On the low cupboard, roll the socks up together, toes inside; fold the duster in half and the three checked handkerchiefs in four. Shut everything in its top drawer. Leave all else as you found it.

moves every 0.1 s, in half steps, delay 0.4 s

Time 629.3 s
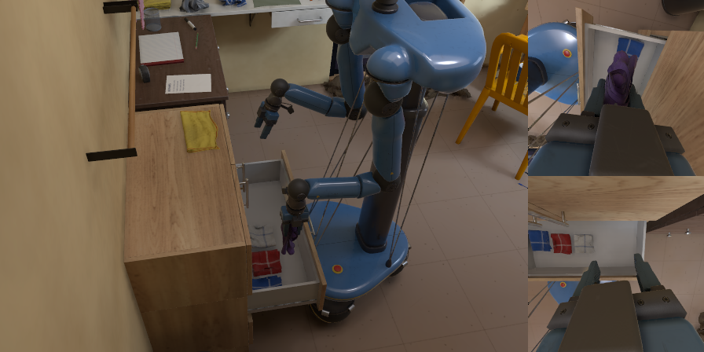C545 R498842657466594494465494594063e595806653 L529863537495600499402494482038e610807554

R500508500e502508500 L500508500e500508500
R500520500e502520500 L500520500e500520500
R500532500e502534500 L500532500e500534500
R500542500e502540500 L500542500e500540500
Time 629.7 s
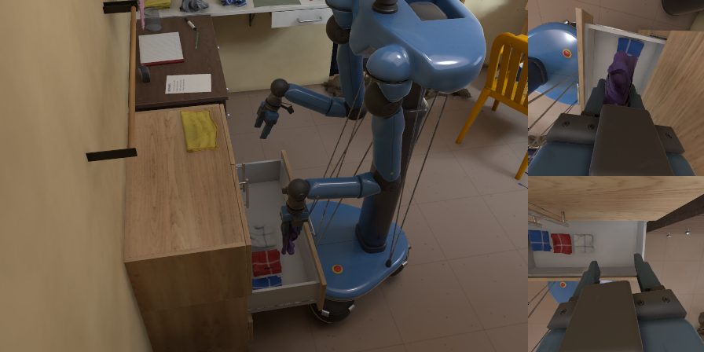C545 R498842657466594494465494594063e595806653 L529863537494600499402494482038e610807554

R500550500e504540501 L500550500e500542500
R500548500e504540501 L500548500e500540500
R500542500e502540500 L500542500e500540500
R500538500e502540500 L500538500e500540500
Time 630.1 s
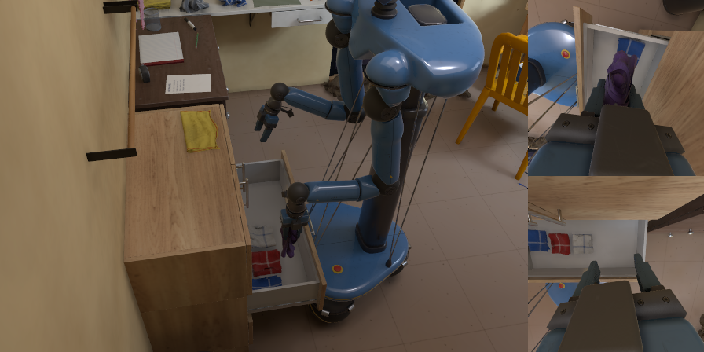C545 R498848657466594494465494594063e595810653 L529869537494600499402494482038e610811554

R500540500e502540500 L500538500e500540500
R500538500e500540500 L500536500e500540500
R500536500e500540500 L500538500e500540500
R500538500e502540500 L500540500e500540500
